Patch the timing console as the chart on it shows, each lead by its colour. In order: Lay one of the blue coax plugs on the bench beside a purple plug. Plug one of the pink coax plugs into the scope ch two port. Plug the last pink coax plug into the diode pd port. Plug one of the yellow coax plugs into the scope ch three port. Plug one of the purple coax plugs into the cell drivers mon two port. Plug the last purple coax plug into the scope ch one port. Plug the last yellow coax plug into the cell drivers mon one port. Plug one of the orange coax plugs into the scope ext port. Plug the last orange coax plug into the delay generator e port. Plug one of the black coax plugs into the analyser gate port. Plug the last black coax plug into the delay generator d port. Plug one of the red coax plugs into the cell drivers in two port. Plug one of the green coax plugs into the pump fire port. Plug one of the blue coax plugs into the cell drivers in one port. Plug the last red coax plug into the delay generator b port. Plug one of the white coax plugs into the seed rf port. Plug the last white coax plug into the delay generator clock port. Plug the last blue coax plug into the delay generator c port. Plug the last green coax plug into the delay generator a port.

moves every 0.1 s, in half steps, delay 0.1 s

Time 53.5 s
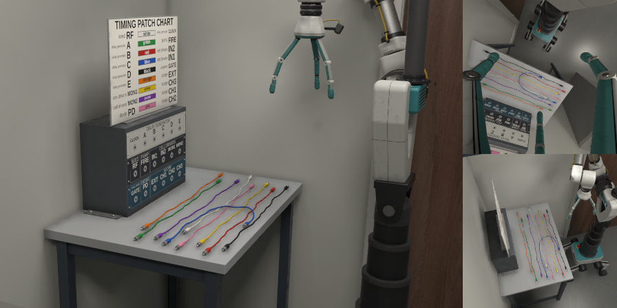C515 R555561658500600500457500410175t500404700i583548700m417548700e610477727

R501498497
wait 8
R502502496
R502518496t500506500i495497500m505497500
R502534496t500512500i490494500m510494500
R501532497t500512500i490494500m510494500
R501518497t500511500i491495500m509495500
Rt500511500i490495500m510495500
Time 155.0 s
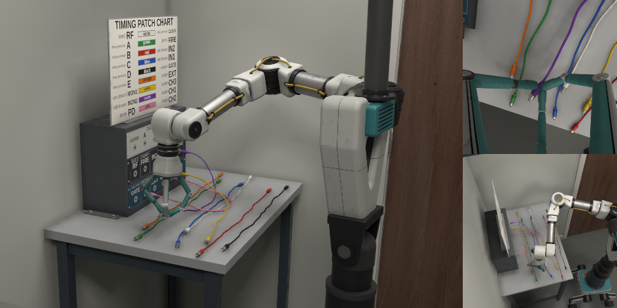C515 R458655643496600498587503450005t500490664i505505665m496507665e534556690

R514388600494550516500
R519400609496552517500
R524420616497554519500
R528446623500558521500e607486551
R534472625502562523500m519480481
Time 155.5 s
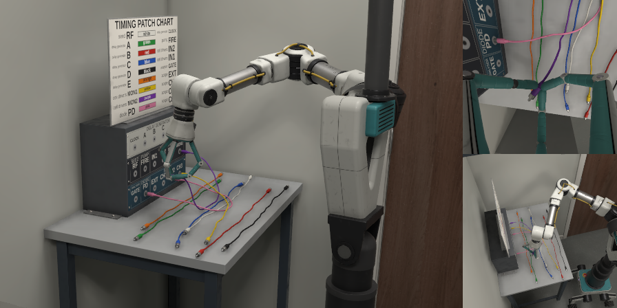C515 R461635666483599499562509422004t500490664i505505665m496507665e553546702

R537498628504562522500
R538522626506560521500
R530546624507556519500
R518562619508554518500e551546521
R503570612510548516500e528546511
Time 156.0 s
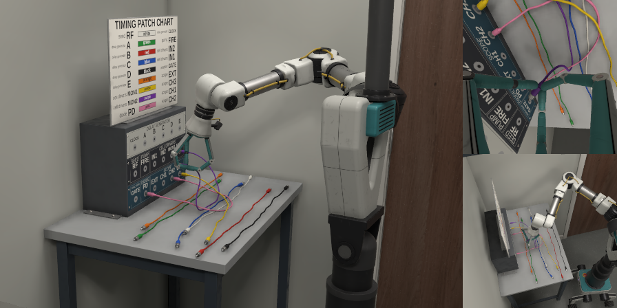C515 R467637694470595512521518404004t500490664i505505665m496507665e574550711

R490572606509544514500e506542505
R478570589508534512500t500519489i481485483m518479481
R469568572506526508500
R464564551505516507500
R463560534
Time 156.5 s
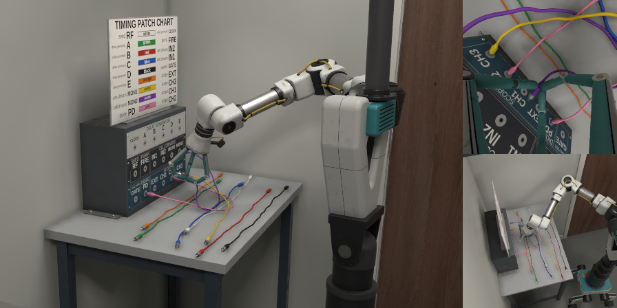C515 R463652715467591525493524403004t500489664i505505665m496507665e575559712

R464552519i480486483m518478480
R468542512
R478524504
R490510502
hold
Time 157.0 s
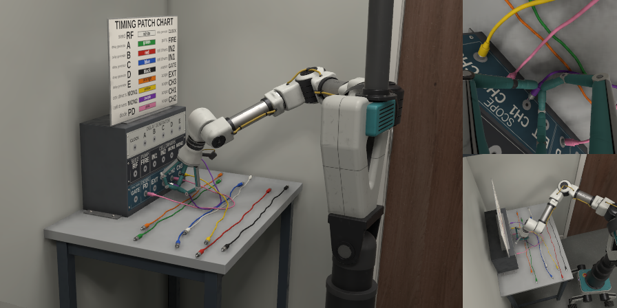C515 R457662719467591526490524404004t500489664i505505665m496507665e567565710

hold
Rt500519490i480487482m518477480
hold
hold
hold
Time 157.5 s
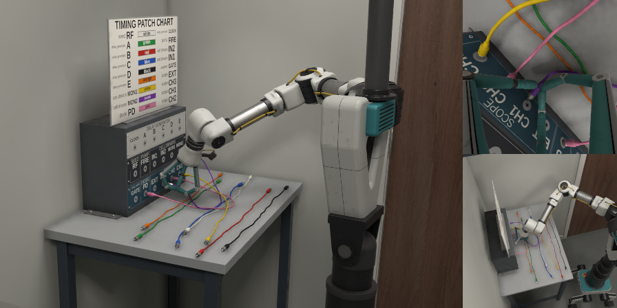C515 R456662720467590526490525404004t500489665i505505665m496507665e567565710

hold
R494496495t500515493i484489486m513478484
R491498492501502498500t500512496i487491489m509480487
R487498491500502497500t500510497i489493491m507481489
R487500491t500510497i491494492m506484491
R487496494498502499500t500511495i494494495m506487493
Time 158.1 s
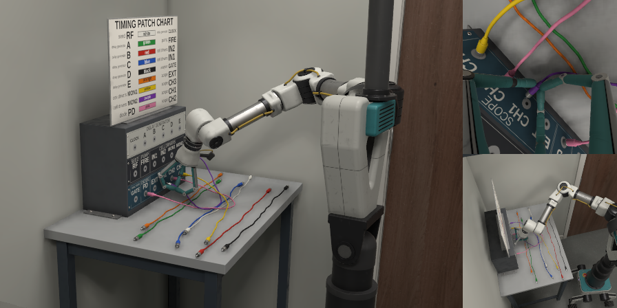C515 R455662719468591527490525404005t500486668i503504665m494505665e565565709

R487494497t500511494i496496495m505488494
R490490499t500514492i495495496m509494495
R492488501502500501500
R496486502t500513493i496495497m508495496
R497484503502500504500t500511494
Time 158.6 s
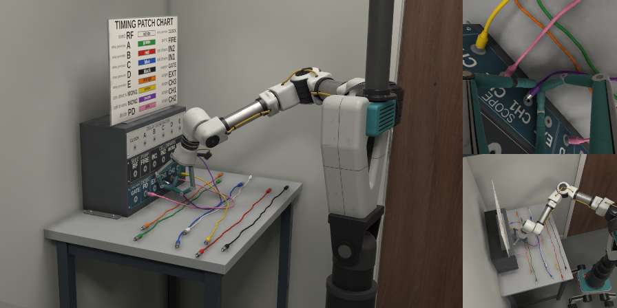C515 R453661719468591527489524404006t500487668i504506665m495506665e563565708

R500480500502500504500
R500478497502500504500m506492496e510490504
R498480490502498504500t500510495e506490502
R498484487503494503500
R498490485506490502500
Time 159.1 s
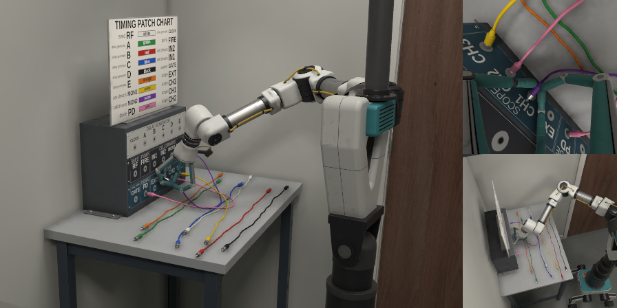C515 R452658719465589527489525404006t500487668i505506665m495506666e565564709

R496494486509488502500
R496498489509488508500
R497498492511490512500
R500498494506494511500
hold
